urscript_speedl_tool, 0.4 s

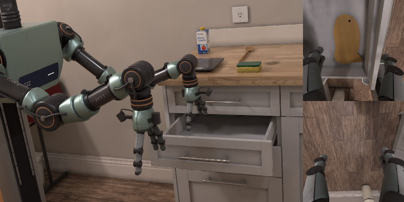R -67 490 1036, 0 100 0, 40 0 92, 126, tips 0 -75 146, 12 74 147, -12 74 147. L 110 597 1561, 6 100 2, -47 4 -88, 126, tips 0 80 143, 12 -79 144, -12 -79 144. Camera 1362, -4 30 95, 99 12 0

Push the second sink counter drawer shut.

speedl(in_tool([0.000, -0.001, 0.000, 0.00, 0.00, 0.00]), a=5) # right
rq_move(0) # right
set_thumb([0.000, 0.000, 0.000]) # right
set_index([0.000, 0.000, 0.000]) # right
set_middle([0.000, 0.000, 0.000]) # right
speedl(in_tool([0.008, 0.194, -0.015, -0.02, -0.16, 0.67]), a=5) # left
rq_move(0) # left
set_thumb([0.000, 0.000, 0.000]) # left
set_index([0.000, 0.000, 0.000]) # left
set_middle([0.000, 0.000, 0.000]) # left
